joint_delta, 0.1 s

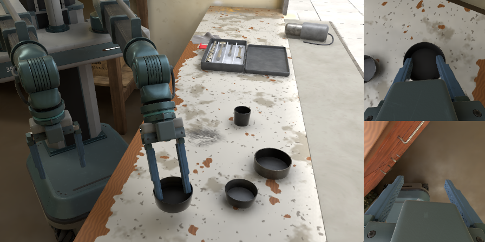R joints 3 83 88 0 -90 3, 620 -198 713, -1 0 -100, -11 -99 0, 80. L joints -15 133 169 0 -54 0, 864 -45 758, 56 -15 -81, -25 -97 1, 46. Torso joints 463. Camera 1272 -290 1217, -71 46 -53, 55 84 0

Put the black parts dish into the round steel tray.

L528499498502500496507
